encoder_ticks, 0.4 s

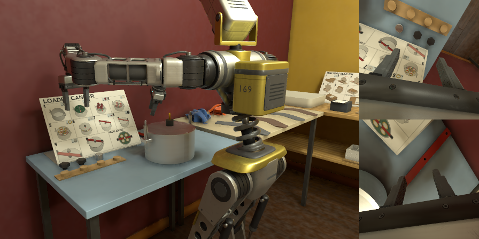R joints 91 16 -100 84 -111 71 12, 553 -25 174, 41 2 -91, 80 -48 35, 52. L joints 91 55 -80 75 88 -100 -152, 511 377 255, 0 0 -100, -15 99 0, 74. Torso joints 432. Base. Camera -543 821 469, 70 -67 -24, -69 -73 0
3085,2230,915,3005,783,2861,2182,52,3083,2675,1135,2901,3047,909,323,74,432,0,0,2048

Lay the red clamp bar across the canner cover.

2975,2203,959,2834,682,2774,2563,52,3083,2675,1135,2901,3047,909,323,74,432,0,0,2048
